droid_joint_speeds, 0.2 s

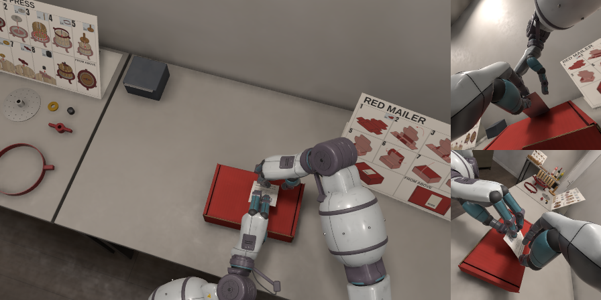R joints 76 29 -41 86 85 -91 -53, 742 -83 956, -1 0 -100, -10 99 0, 28, tips 22 34 153, 30 82 155, 6 82 154. L joints 37 10 -51 114 -68 -65 69, 679 -63 955, 85 9 -51, -50 -13 -86, 0, tips 22 -49 152, 30 -65 154, 6 -67 154. Torso joints 472. Base. Camera 325 -127 2194, 35 16 -92, 35 -94 -3

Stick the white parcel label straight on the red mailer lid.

[-0.05, -0.06, -0.05, 0.05, -0.07, 0.06, 0.07, 0.77, 0.000, 0.000, 0.000, 0.000, 0.000, 0.000, 0.000, 0.000, 0.000, -0.04, -0.01, -0.01, -0.03, 0.00, -0.05, 0.00, 1.00, 0.000, 0.000, 0.000, 0.000, 0.000, 0.000, 0.000, 0.000, 0.000, 0.000, 0.000, 0.000, 0.00]
